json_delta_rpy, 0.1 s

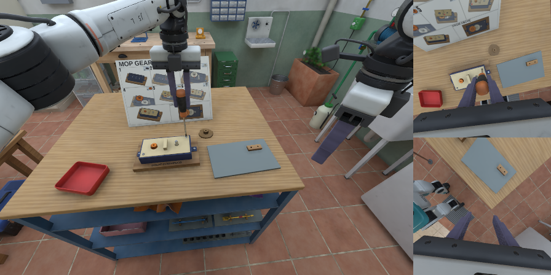R 409 -270 1090, 0 0 -100, 72 -70 0, 64. L 607 101 1085, 1 0 -100, 4 -100 0, 29. Camera 151 3 1371, 71 2 -70, 3 -100 0

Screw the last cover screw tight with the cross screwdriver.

{"left": {"grip": 0.00}}
